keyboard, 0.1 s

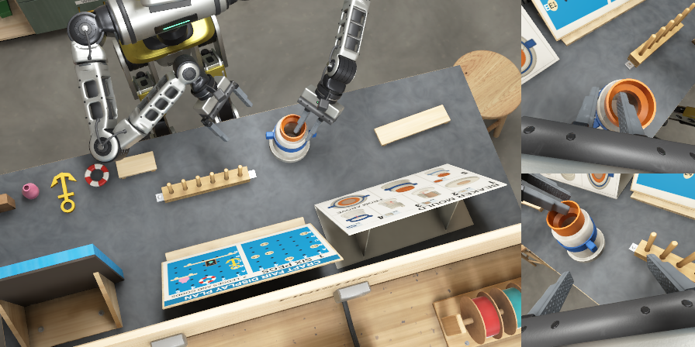R -9 1514 649, 61 71 -36, -51 0 -86, 110. L 176 1527 621, -41 73 -54, -80 0 60, 28. Base. Camera 1662, 4 95 31, 100 -4 0

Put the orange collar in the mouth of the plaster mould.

L> d3 r7 w4
